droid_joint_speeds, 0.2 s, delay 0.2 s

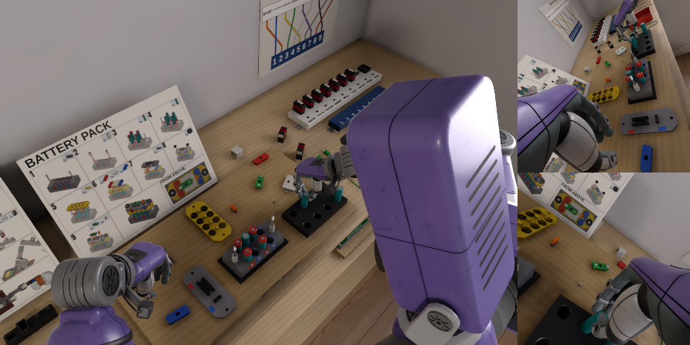R joints 98 71 -76 128 50 -71 62, 483 -240 87, 0 0 -100, 100 0 0, 10, tips 15 33 125, 25 57 126, 6 60 125, -10 40 63. L joints 79 52 -26 108 89 -91 -20, 486 208 184, 0 0 -100, -46 89 0, 19, tips 15 -30 124, 24 -63 125, 6 -64 125, -10 -40 66. Torso joints 411. Base. Camera 108 333 889, 47 -49 -73, -70 -71 3

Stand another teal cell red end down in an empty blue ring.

[0.44, -0.07, 0.11, 0.04, 0.45, -0.36, -0.08, 1.00, 0.000, 0.000, 0.000, 0.000, 0.000, 0.000, 0.000, 0.000, 0.000, 0.000, 0.005, -0.012, -0.01, 0.00, 0.00, -0.01, 0.00, 0.01, -0.01, 0.80, 0.000, 0.000, 0.000, 0.000, 0.000, 0.000, 0.000, 0.000, 0.000, 0.000, 0.000, 0.000, 0.002, 0.000, 0.000, 0.00]
